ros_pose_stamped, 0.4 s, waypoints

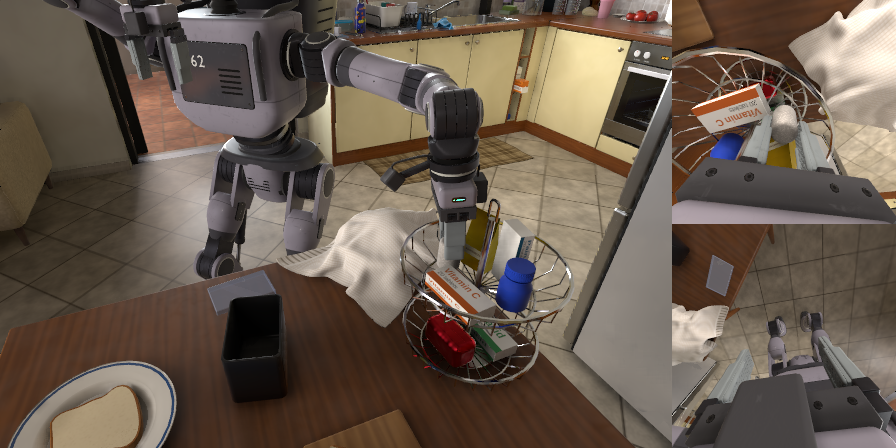R 338 45 377, 0 0 -100, 0 -100 0, 94. L 420 649 183, -4 11 -99, -94 -35 0, 35. Camera 967 703 568, -76 -35 -55, -41 91 -2
right_pose: {position: {x: 0.3384, y: 0.0451, z: 0.3774}, orientation: {x: -1.000, y: 0.000, z: 0.000, w: 0.000}}
right_gripper: {position: 0.0940}
left_pose: {position: {x: 0.4202, y: 0.6490, z: 0.1835}, orientation: {x: -0.821, y: 0.567, z: 0.047, w: 0.034}}
left_gripper: {position: 0.0348}

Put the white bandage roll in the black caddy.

left_pose: {position: {x: 0.4272, y: 0.6319, z: 0.2518}, orientation: {x: -0.821, y: 0.568, z: 0.047, w: 0.034}}
left_gripper: {position: 0.0298}
